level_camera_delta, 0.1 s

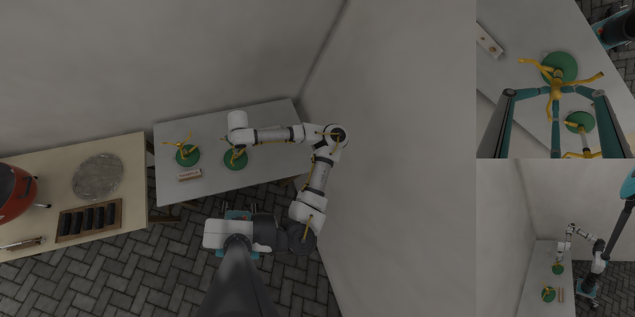R -20 819 391, -6 99 12, -83 2 -55, 23, tips 0 -17 199, 15 9 199, -16 9 199. Base. Camera 1030, 0 93 36, 100 0 0

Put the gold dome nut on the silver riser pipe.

R500501501500500500485t500508498i488495496m512493496 B500500500
